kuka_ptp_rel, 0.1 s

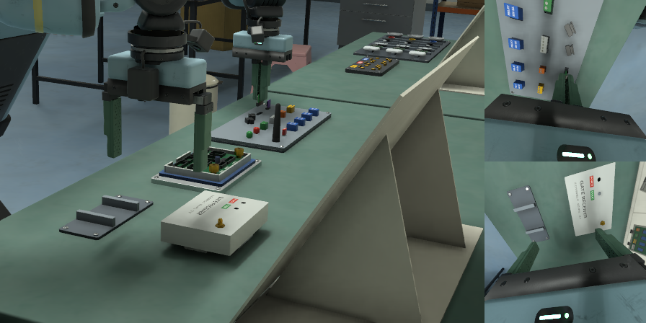R joints 133 39 -96 78 -83 92 -54, 610 -268 114, 1 0 -100, 100 5 1, 109. L joints 136 70 -106 112 -87 85 -46, 467 376 51, 1 0 -100, -100 -5 -1, 4. Torso joints 326. Base. Camera 1104 -1095 412, -39 87 -30, 90 43 5

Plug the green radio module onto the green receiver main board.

L: PTP_REL {A1 0.23, A2 -1.86, A3 0.81, A4 -0.19, A5 0.80, A6 0.62, A7 1.63}
L: GRIP(0.0)
